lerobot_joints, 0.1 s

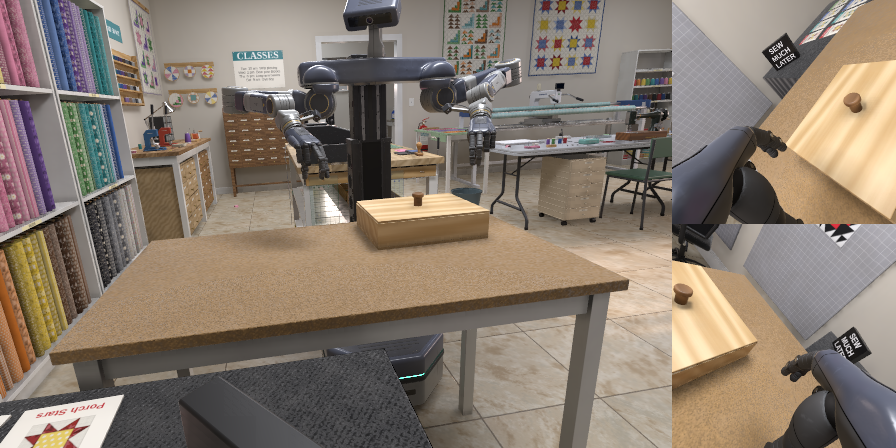R joints 103 95 -93 128 92 -40 0, 376 -279 187, 12 6 -99, 90 42 14, 89, tips 15 -5 125, 24 99 126, 6 99 125, -10 40 66, -22 39 60. L joints 94 104 -97 139 71 -34 32, 358 210 187, 12 -6 -99, -89 43 -14, 90, tips 15 5 124, 24 -99 125, 7 -99 125, -10 -40 66, -21 -39 60. Torso joints 560. Base. Camera 1476 -393 360, -95 15 -28, 17 98 -5
{"right_j1.pos": 103.4, "right_j2.pos": 94.8, "right_j3.pos": -93.3, "right_j4.pos": 128.4, "right_j5.pos": 92.0, "right_j6.pos": -39.6, "right_j7.pos": -0.2, "right_grip.pos": 93, "right_thumb_x.pos": 14.5, "right_thumb_y.pos": -5.3, "right_thumb_z.pos": 124.7, "right_index_x.pos": 23.7, "right_index_y.pos": 99.1, "right_index_z.pos": 125.7, "right_middle_x.pos": 6.5, "right_middle_y.pos": 99.3, "right_middle_z.pos": 125.4, "right_ring_x.pos": -9.8, "right_ring_y.pos": 39.9, "right_ring_z.pos": 66.1, "right_little_x.pos": -21.7, "right_little_y.pos": 38.6, "right_little_z.pos": 59.9, "left_j1.pos": 94.2, "left_j2.pos": 103.6, "left_j3.pos": -96.6, "left_j4.pos": 138.9, "left_j5.pos": 71.3, "left_j6.pos": -33.9, "left_j7.pos": 32.2, "left_grip.pos": 93, "left_thumb_x.pos": 14.6, "left_thumb_y.pos": 5.4, "left_thumb_z.pos": 124.5, "left_index_x.pos": 23.8, "left_index_y.pos": -99.2, "left_index_z.pos": 125.5, "left_middle_x.pos": 6.6, "left_middle_y.pos": -99.2, "left_middle_z.pos": 125.4, "left_ring_x.pos": -10.0, "left_ring_y.pos": -40.3, "left_ring_z.pos": 66.3, "left_little_x.pos": -21.4, "left_little_y.pos": -39.4, "left_little_z.pos": 59.6, "t1.pos": 559.9, "forward.pos": 0.0, "left.pos": 0.0, "turn_left.pos": 0.0}

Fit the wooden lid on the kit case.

{"done": true}
